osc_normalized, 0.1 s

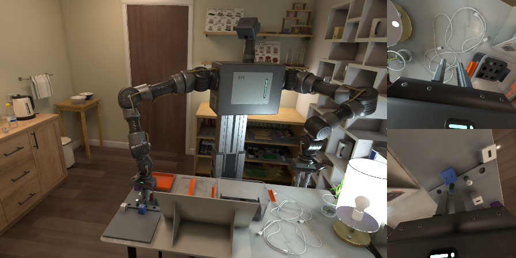R 252 -562 82, 0 0 -100, -55 -84 0, 13. L 449 158 233, 8 -5 -100, -23 -97 3, 26. Base. Camera 1248 -516 838, -92 18 -36, 18 98 3

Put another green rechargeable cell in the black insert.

[0.006, 0.061, 0.129, -0.001, 0.000, 0.007, 1.00, 0.000, 0.000, 0.000, 0.000, 0.000, 0.000, 0.52, 0.000, 0.000, 0.000]
